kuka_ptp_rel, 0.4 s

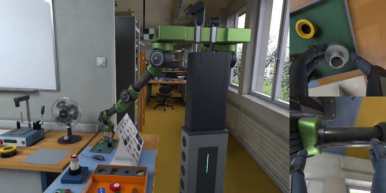R joints 6 80 133 4 108 -4, 235 -245 1625, 0 0 -100, 100 0 0, 126, tips 0 -75 146, 12 74 147, -12 74 147. L joints 46 39 20 45 -65 70, 511 561 868, 0 0 -100, 74 -67 0, 41, tips 0 29 145, 12 -29 147, -12 -30 147. Torso joints 828. Base. Camera -1138 555 1558, 97 -18 -18, -18 -98 1

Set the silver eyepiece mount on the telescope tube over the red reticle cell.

R: PTP_REL {A1 0.24, A2 0.06, A3 0.09, A4 0.13, A5 -0.11, A6 -0.17}
L: PTP_REL {A1 0.00, A2 -8.16, A3 20.96, A4 -3.25, A5 -9.26, A6 9.37}
L: GRIP(25.4)
L: SET_thumb({thumb_x 0.0, thumb_y -5.4, thumb_z -3.0})
L: SET_index({index_x 0.0, index_y 6.3, index_z -2.6})
L: SET_middle({middle_x 0.0, middle_y 5.4, middle_z -2.5})
